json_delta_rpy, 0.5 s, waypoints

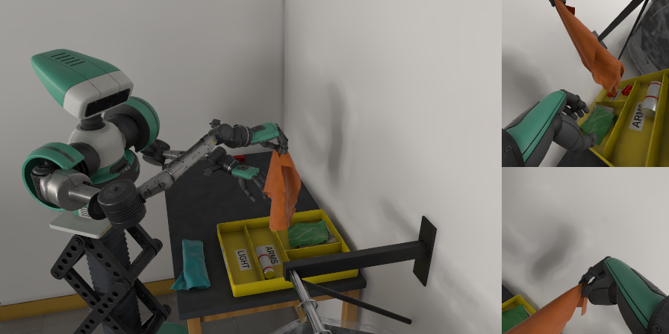R 578 126 438, 40 42 -81, 56 59 58, 0, tips 15 50 122, 22 59 126, 4 44 124, -13 47 122, -28 49 109. L 466 270 161, 49 -10 -87, -85 18 -50, 41, tips 15 -19 124, 21 -75 125, 4 -74 125, -13 -75 122, -27 -77 109. Base. Camera 922 -1144 1069, -29 84 -47, 95 31 -3

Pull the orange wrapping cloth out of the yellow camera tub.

{"right": {"position": {"x": -0.4, "y": -0.6, "z": -0.5}, "thumb": {"thumb_x": 0.8, "thumb_y": 5.3, "thumb_z": -2.2}, "index": {"index_x": -1.5, "index_y": -9.7, "index_z": -3.2}, "ring": {"ring_x": 0.0, "ring_y": 0.5, "ring_z": 0.0}, "little": {"little_x": 0.1, "little_y": 0.3, "little_z": 0.0}}, "left": {"position": {"x": -0.4, "y": 0.4, "z": 0.2}, "thumb": {"thumb_x": 0.2, "thumb_y": 0.0, "thumb_z": -0.2}, "index": {"index_x": -0.7, "index_y": 0.5, "index_z": 0.2}, "middle": {"middle_x": 0.0, "middle_y": 0.1, "middle_z": 0.0}, "ring": {"ring_x": 0.0, "ring_y": 0.2, "ring_z": 0.0}, "little": {"little_x": 0.0, "little_y": 0.2, "little_z": 0.0}}, "base": {"forward": -18.7, "left": 39.6, "turn_left": 7.7}}
